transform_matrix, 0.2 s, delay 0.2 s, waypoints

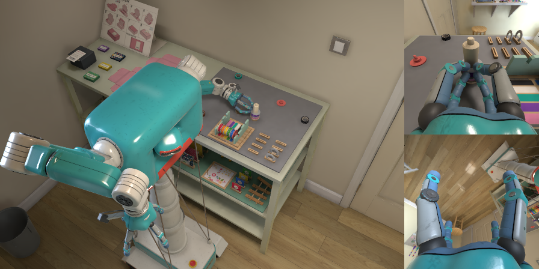R 316 -385 509, 0 0 -100, 0 100 0, 126, tips 0 -73 123, 72 0 123, 0 72 123, -72 0 123. L 145 580 70, 97 0 -26, 18 -71 68, 13, tips 0 12 122, 13 0 123, 0 -14 123, -13 0 123. Base. Camera 733 -674 1443, -38 53 -75, 83 55 -3
right matrix: -1.000 0.000 -0.001 0.316 0.000 1.000 0.000 -0.385 0.001 0.000 -1.000 0.509; gripper: 0.126; thumb: 0.000 -0.073 0.123; index: 0.072 0.000 0.123; middle: 0.000 0.072 0.123; ring: -0.072 0.000 0.123
left matrix: 0.189 0.180 0.965 0.145 0.702 -0.712 -0.004 0.580 0.686 0.679 -0.261 0.070; gripper: 0.013; thumb: 0.000 0.012 0.122; index: 0.013 0.000 0.123; middle: 0.000 -0.014 0.123; ring: -0.013 0.000 0.123
base: 0.000 0.000 0.000

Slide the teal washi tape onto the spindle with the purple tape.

right matrix: -1.000 0.000 0.000 0.317 0.000 1.000 0.001 -0.385 0.000 0.001 -1.000 0.509
left matrix: 0.193 0.176 0.965 0.142 0.696 -0.718 -0.009 0.580 0.692 0.673 -0.261 0.070; gripper: 0.012; middle: 0.000 -0.013 0.123
